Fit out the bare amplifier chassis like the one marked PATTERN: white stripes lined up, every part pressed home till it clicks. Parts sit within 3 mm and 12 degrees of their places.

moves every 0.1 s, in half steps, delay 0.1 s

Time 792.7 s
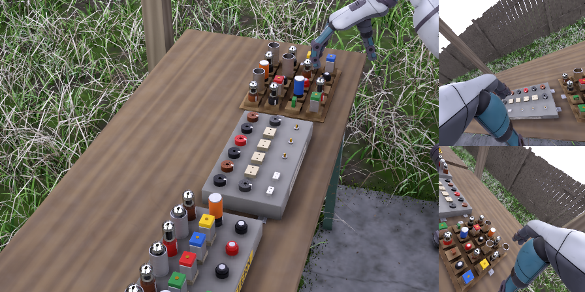C537 R579705716500600500401500489119t521486652i530630654m506630655e638697819 L575689585500600500599500511119t522514652i530370654m506370654e673695522

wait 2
B500503500
B501506499
B502509499
B502511499
B503514498
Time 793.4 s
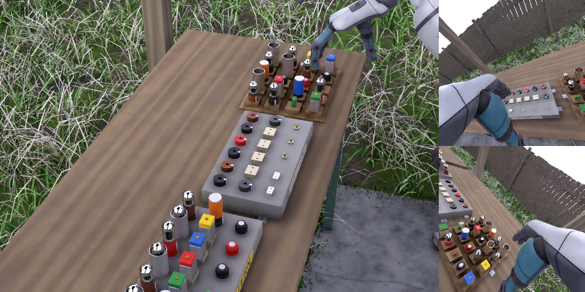C537 R578705713500600500401500489119t521486652i530630654m506630655e638697816 L574689583500600500599500510119t522514652i530370654m506370654e672695519

B503517498
B504520498
B504522498
B504525497
B504527496
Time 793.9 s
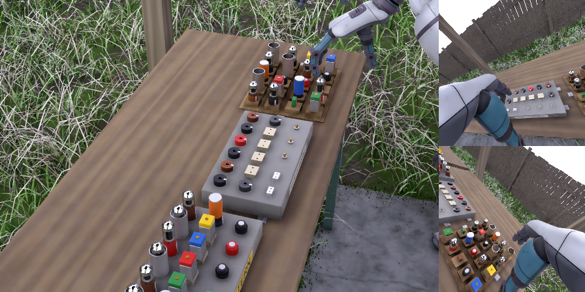C537 R578705703500600500400500490119t521486652i530630654m506630655e639697806 L572689572500600500600500509119t522514652i530370654m506370654e670695509

B505529496
B506531496
B506533496
B506534496
B507536496
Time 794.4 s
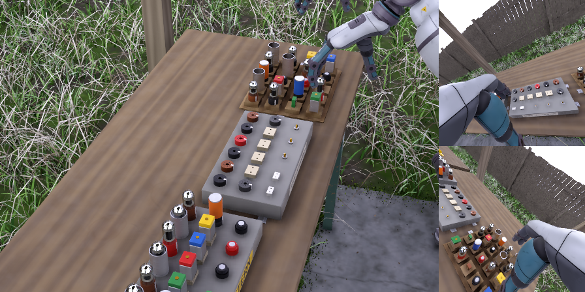C537 R577705688500600500400500492119t521486652i530630654m506630655e640697791 L569689558500600500600500508119t522514652i530370654m506370654e666695493

B507537496
B507538495
B507539495
B508541495
B508541496
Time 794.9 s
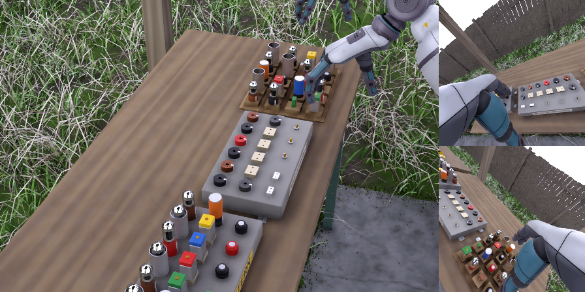C537 R576705672500600500400500494119t521486652i530630654m506630655e640697773 L566689542500600500600500506119t522514652i530370654m506370654e661695474

B507541495
B507541495
B507542495
B508541495
B508541495
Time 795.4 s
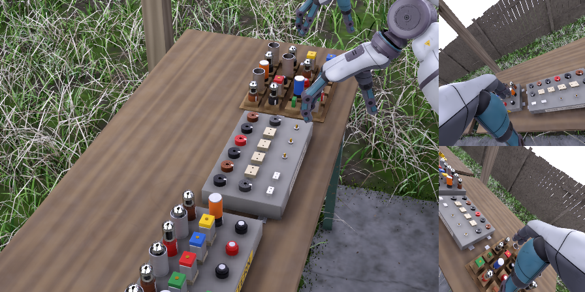C537 R574704653500600500400500495119t521486652i530630654m506630655e640697752 L562689523500600500600500505119t522514652i530370654m506370654e656695454

B508540495
B507539496
B507538496
B506537496
B506536495
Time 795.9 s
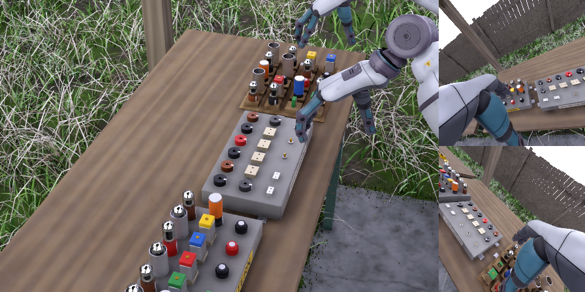C537 R572705635500600500400500497119t521486652i530630654m506630655e639697734 L558689505500600500600500503119t522514652i530370654m506370654e651695435

B506534496
B506533496
B506531496
B505528496
B505526497
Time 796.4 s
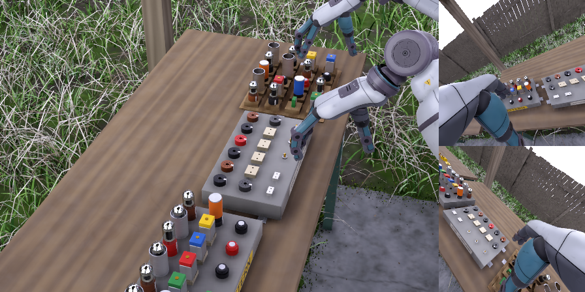C537 R570705621500600500400500498119t521486652i530630654m506630655e639697718 L554689491500600500600500501119t522514652i530370654m506370654e646695419

B504524498
B504522498
B503519498
B503516498
B503513498
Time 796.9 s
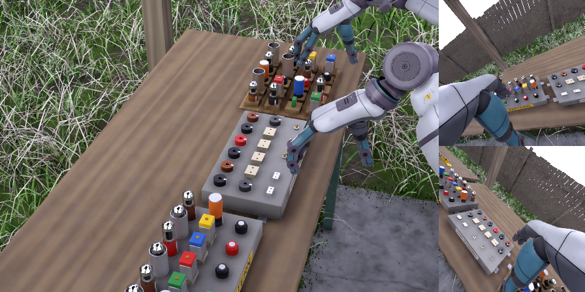C537 R569705611500600500400500499119t521486652i530630654m506630655e638697708 L552689481500600500600500501119t522514652i530370654m506370654e643695409

B502511498
B501508499
B501505500
hold
hold
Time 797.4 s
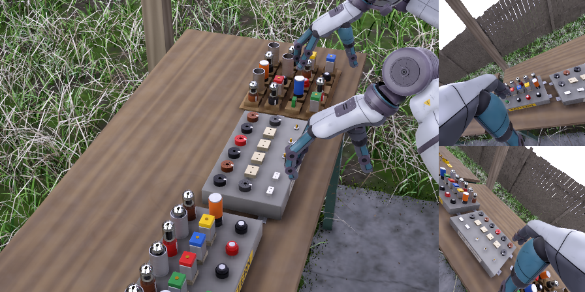C537 R568704608500600500400500499119t521486652i530630654m506630655e638697704 L551689478500600500600500500119t522514652i530370654m506370654e642695405

hold
hold
hold
hold
hold
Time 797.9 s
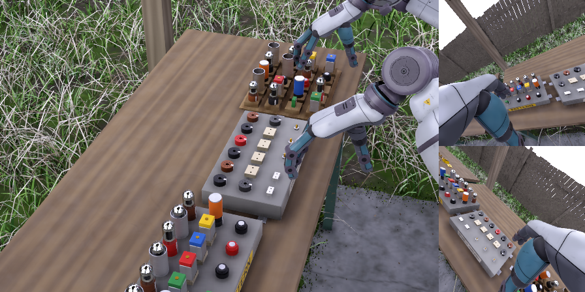C537 R568705608500600500400500499119t521486652i530630654m506630655e638697705 L551689478500600500600500500119t522514652i530370654m506370654e642695405

Ri501500500
Ri502500500m502500500
Ri503500500m503500500
hold
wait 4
R489498510500504500500t500503501i501494501m500497500 L495500485
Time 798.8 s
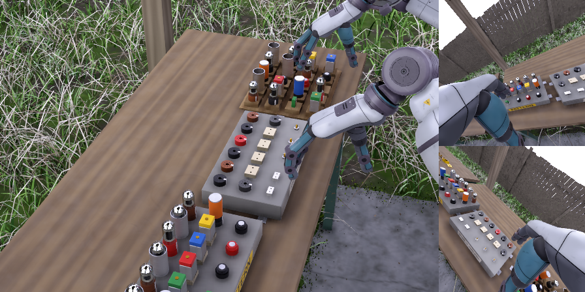C537 R568705608500600500400500500119t521486652i533629654m509630655e638697705 L551689479500600500600500500119t522514652i530370654m506370654e642695405

R479498522500510500500t500506501i501491501m500493500 L489500468
R467506534500514500500t500509501i500489500m500491500 L483500447
R460516541500516500500t500510501i500490500m500490500 L480500438
R455524545500518500500t500510500i500490500m500490500 L478502430
R454528547502520501500t500510500i500490500m500489500 L475502426e519502488
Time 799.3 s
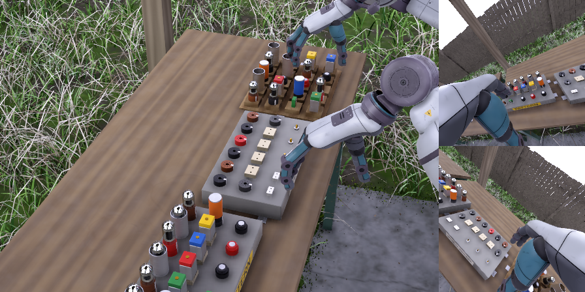C537 R561706616501600499401501510099t522497654i534615655m509619654e639699706 L547688467500600500600500500119t522514652i530370654m506370654e645697403

R453530549502520501500t500510500i500490500m500489500 L475500423e523502486
R453530549502520501500t500510500i500490500m501489500 L476498421
R454532547500520500500t500511500i500489500m501489500 L476500421
R455532545500518500500t500510500i500489500m500489500 L475502423
R454534547501518503500t500509500i500495500m500489500 L476502429
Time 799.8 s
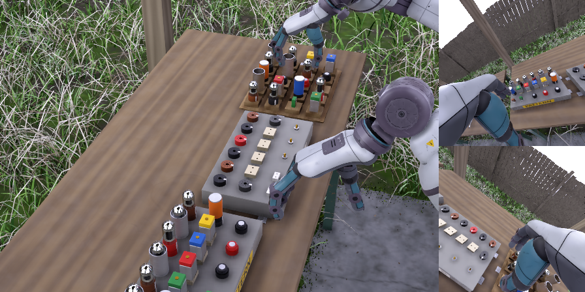C537 R549714629501600499404501528065t522514654i534598655m509601655e640702706 L540689447501600500600499500119t522514652i530370654m506370654e649698400

R454534547501520503500t500509500i500496500m500495500 L480500438
R457534546502520501500t500502500m500496500e498506499 L484500450
R457534546502518501500t500503500 L488500459
R455534545502518501500i500498500m500497500 L491500469
R457538544500518500500t500511498i500494499m500494498 L494500480
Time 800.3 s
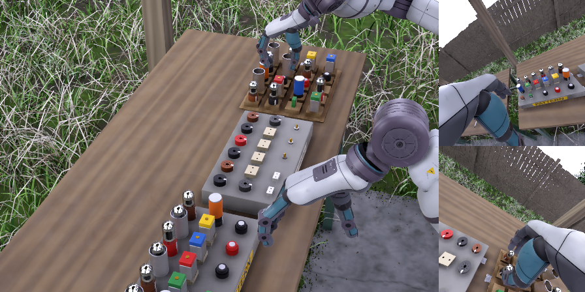C537 R537723641500600500410501544049t522522654i534592655m509592655e639705706 L536689433501600500600499500119t522514652i530370654m506370654e650698400

R457538544499518502500t500501500i500499500m500499500 L496500491
R458538545501518503500t500499500i500502500m500502500
R463538541502516501500 L500500500
R467534534502514501500
R474530526502512501500
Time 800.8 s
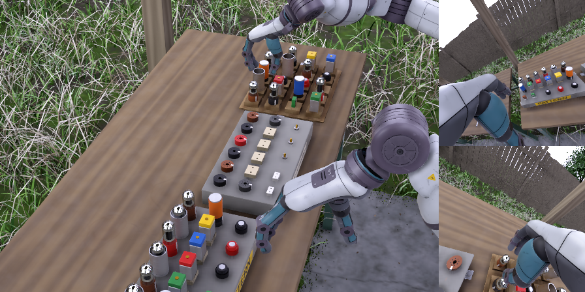C537 R527733652501600500418501557046t521525653i534592654m509591654e637709705 L535689431500600500600500500119t522514652i530370654m506370654e650699400

R480526521502510501500
R487520513
R493514507
R498506503499502502500
hold
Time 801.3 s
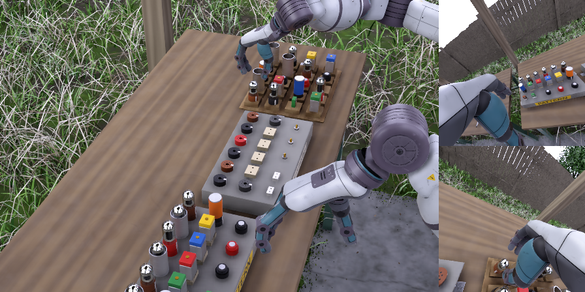C537 R523739657500600500422500562047t521524653i534592654m509592654e636710704 L535689431500600500600500500119t522514652i530370654m506370654e650699400

hold
hold
R497514501
R496526500502498501500
R497524501
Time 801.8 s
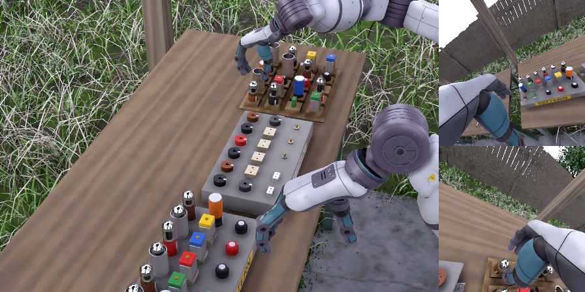C537 R522741657500600500422500562047t521524653i534592654m509592654e637711704 L535689431500600500600500500119t522514652i530370654m506370654e650699400

hold
hold
hold
hold
R500522500t500502500i500499500m500499500
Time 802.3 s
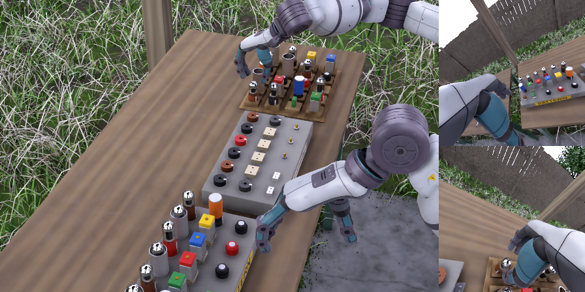C537 R522742657499600500422499562047t521524653i534592654m509592654e637712705 L535689431500600500600500500119t522514652i530370654m506370654e650699400

R500544500t500505500i500495500m500495500
R500550500t500509500i500492500m500492500
R500538500t500510500i500490500m500490500
R500522500t500511500i500489500m500490500
R500510500t500503500i500498500m500499500
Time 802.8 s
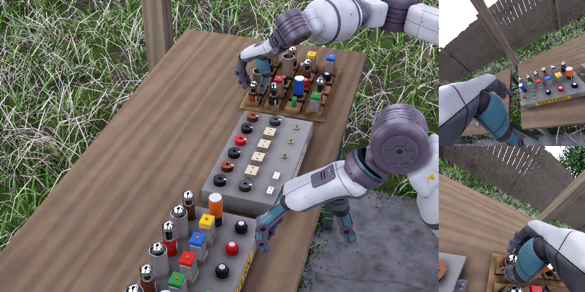C537 R522752657500600500422499562024t522536653i534580655m509581654e638715705 L535689431500600500600500500119t522514652i530370654m506370654e650699400

Rt501515496i499493498m499494498
Rt503529489i498487495m499487494
Rt504537484i497481493m499481492
Rt504534485
Rt504535485i497480493m499481492
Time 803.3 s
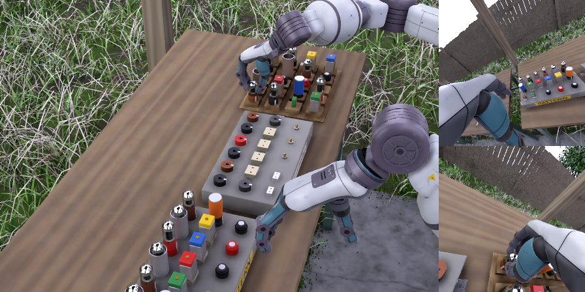C537 R522752657499600500422499562018t522541652i533579654m509579654e638715705 L535689431500600500600500500119t522514652i530370654m506370654e650699400

hold
R500490500
R500478500e495484497
R499456497
R499438490500496500500t503534485
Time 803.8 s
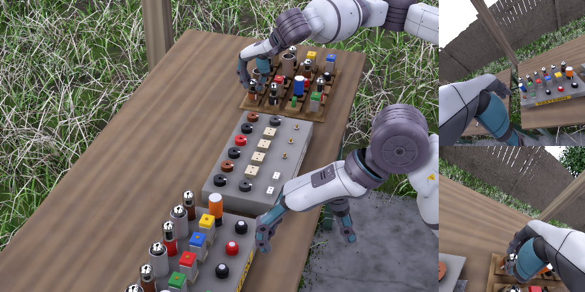C537 R522748657499600500422499562018t522541652i533579654m508579654e637713705 L535689431500600500600500500119t522514652i530370654m506370654e650699400

R498432468500484500500
R499436448501472498500
R499450436501466498500
R498462435500466500500t503533486i498481493
R498476435500464500500
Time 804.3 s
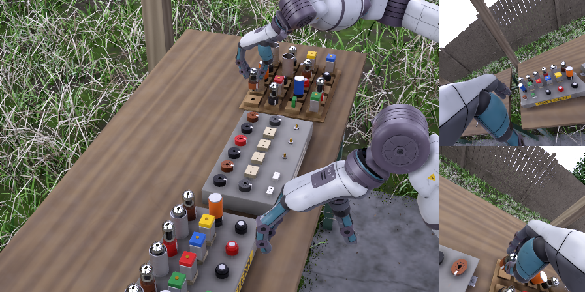C537 R522733644500600501409499542018t522541652i534579654m508579654e633708702 L535689431500600500600500500119t522514652i530370654m506370654e650699400

R498482435498464499500
R498488435498466499500
R497492437498466499500t502532487i497482494m499482493
R497500440500468500500
R499506448499472502500e491500492
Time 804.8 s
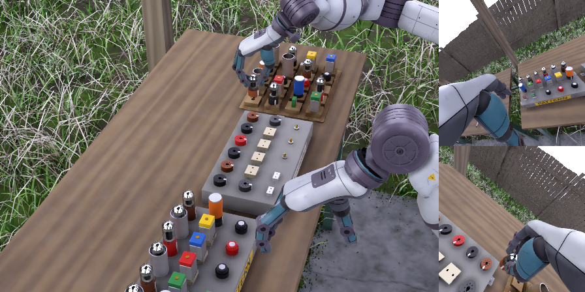C537 R521730627500600501401500512018t522541652i534578654m508579654e629708698 L535689431500600500600500500119t522514652i530370654m506370654e650699400

R500512458497476501500t502531487i497483494m500483492
R499516467498480499500t502530488
R499520478498488499500t501529489i497484495m500484493
R498520487500494500500
R500512496
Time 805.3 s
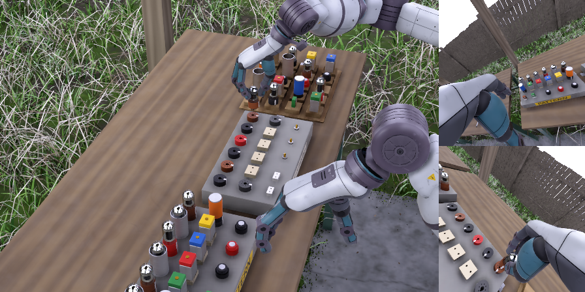C537 R521735619500600501400500497018t522540652i534578654m509579654e627710697 L535689431500600500600500500119t522514652i530370654m506370654e650699400

R501504498t501528489i497485495m499485493
Rt501527490i497486495m499485494
Rm499486494
R500500500499500502500
R499504502498496503500
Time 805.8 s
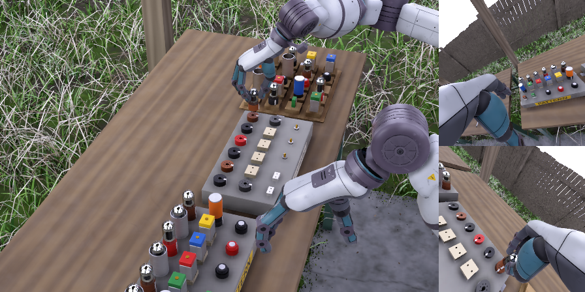C537 R521735619500600500400500497018t521540652i534578654m508579654e628710697 L535689431500600500600500500119t522514652i530370654m506370654e650699400

R498510503497492505500
R500514504
R501518503
R500518500
R498518499
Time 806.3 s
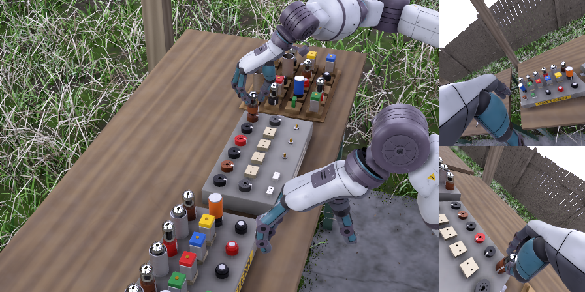C537 R520739620497600499400497494018t521540652i534578654m508579654e630713699 L535689431500600500600500500119t522514652i530370654m506370654e650699400

R500512500t502528489i498485495m500485493
hold
Rt502529488m499484493
R500506500498500499500
R500506500t502531488i497484494
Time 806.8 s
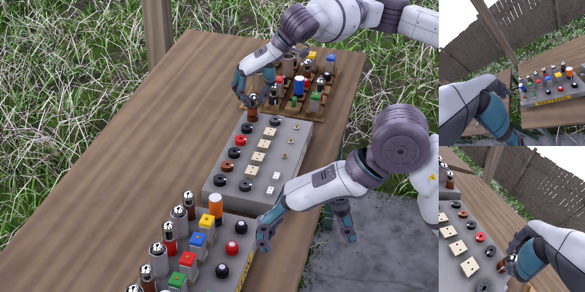C537 R520740620497600498400497494018t521540652i534578654m508579654e630713699 L535689431500600500600500500119t522514652i530370654m506370654e650699400

Ri497483494m500483493
R500508500t503534486i497482493m500482492
R502514501t503535485
R503524499
R503532499
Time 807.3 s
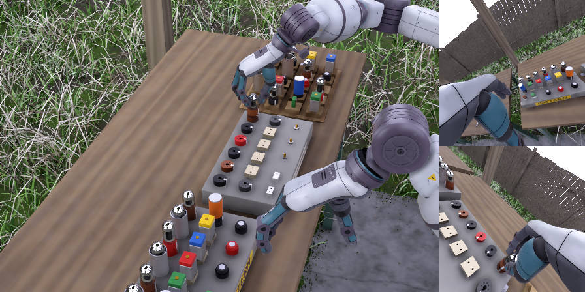C537 R521740620497600498400497494018t521540652i534577654m509579653e630714699 L535689431500600500600500500119t522514652i530370654m506370654e650699400

R502540501m499481492
R500544500t505536485m499482493
R498542499
hold
hold
R499518502
